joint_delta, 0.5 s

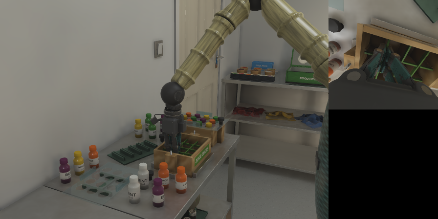R joints 136 28 24 115 -58 -43 58, 666 -211 876, 0 0 -100, -15 -99 0, 2. Torso joints 586. Base. Camera 316 845 1399, 33 -90 -30, -94 -34 -1

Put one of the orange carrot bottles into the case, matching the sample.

R494506505499491496506512 B500500500
